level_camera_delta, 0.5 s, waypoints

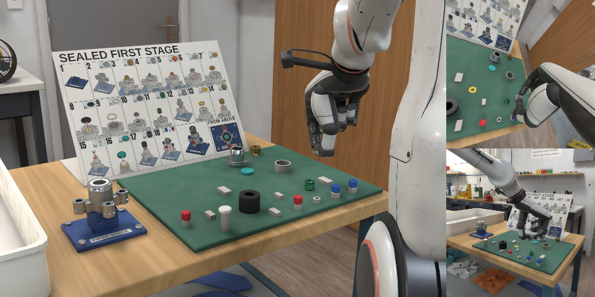R 188 316 899, 0 100 1, -3 -1 100, 3, tips 25 49 155, 25 84 157, 9 63 92, -14 60 82, -31 59 74. Base. Camera 406, 0 32 95, 100 0 0

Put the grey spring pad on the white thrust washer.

R325487429500522501497t500503499i501496498m500499501r500500500l501500500 B500500500
